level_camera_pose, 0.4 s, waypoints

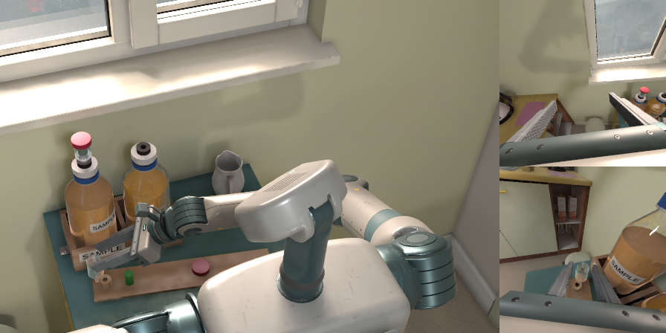R -272 1493 1145, -80 60 2, 2 0 100, 46. L -512 974 941, -43 59 69, 87 5 49, 128. Base. Camera 1598, 3 72 69, 100 -5 0
R432873536420560502502500600046 L372743485457559569587505549128 B500500500

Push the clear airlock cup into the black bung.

R428882537 L372743485457559568587505549128
